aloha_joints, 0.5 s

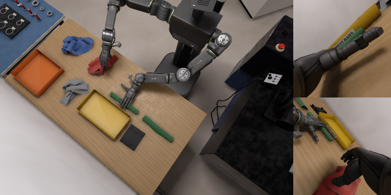R joints 117 80 -120 107 -99 50 -159, 518 -381 933, 0 0 -100, 99 17 0, 59, tips 13 4 104, 18 74 105, 4 75 106, -10 75 102, -23 76 91. L joints 66 -13 -90 50 6 -62 87, 646 -146 799, 40 0 -91, -91 2 -40, 81, tips 103 -3 28, 23 -122 80, 4 -129 85, -14 -122 82, -34 -105 70. Torso joints 649. Base. Camera 874 176 2095, -24 -16 -96, -55 84 0
[1.149, -0.220, -1.573, 0.867, 0.097, -1.078, 1.516, 1.00, 0.103, -0.003, 0.028, 0.023, -0.122, 0.080, 0.004, -0.129, 0.085, -0.014, -0.122, 0.082, -0.034, -0.105, 0.070, 2.048, 1.390, -2.100, 1.866, -1.730, 0.876, -2.776, 0.73, 0.013, 0.004, 0.104, 0.018, 0.074, 0.105, 0.004, 0.075, 0.106, -0.010, 0.075, 0.102, -0.023, 0.076, 0.091, 0.649, 0.000, 0.000, 0.000]

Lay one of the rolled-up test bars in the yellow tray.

[1.174, -0.190, -1.549, 0.946, 0.121, -1.129, 1.489, 1.00, 0.103, -0.003, 0.028, 0.023, -0.122, 0.079, 0.003, -0.129, 0.086, -0.015, -0.122, 0.082, -0.034, -0.104, 0.071, 2.048, 1.391, -2.100, 1.867, -1.731, 0.876, -2.775, 0.73, 0.012, 0.003, 0.104, 0.018, 0.075, 0.105, 0.004, 0.075, 0.106, -0.010, 0.075, 0.102, -0.023, 0.077, 0.092, 0.650, 0.000, 0.000, 0.000]
